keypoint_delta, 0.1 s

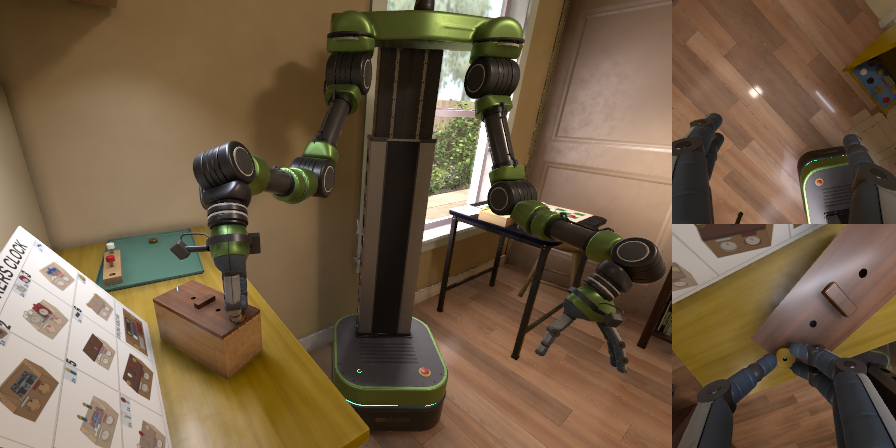R -159 323 457, 0 100 2, -28 -2 96, 14, tips 0 -16 145, 12 15 146, -12 15 147. L 548 492 554, -6 97 -22, -97 0 24, 126, tips 0 75 145, 12 -74 147, -12 -74 147. Base. Camera 1258, 1 34 94, 100 -3 0

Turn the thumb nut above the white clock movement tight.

R500501501489499498515500491t500501500i500500500m500499500 L500500500 B500500500
